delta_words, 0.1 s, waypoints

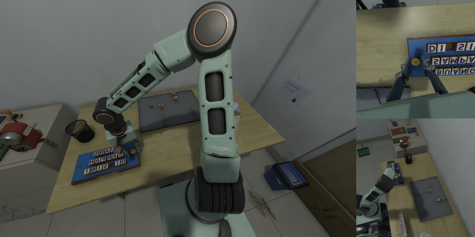R -225 549 264, 0 100 0, -88 0 -48, 33. Base. Camera 603, 0 76 65, 100 0 0

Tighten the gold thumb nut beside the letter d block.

R right 0 cw 1 close 33 B500499500
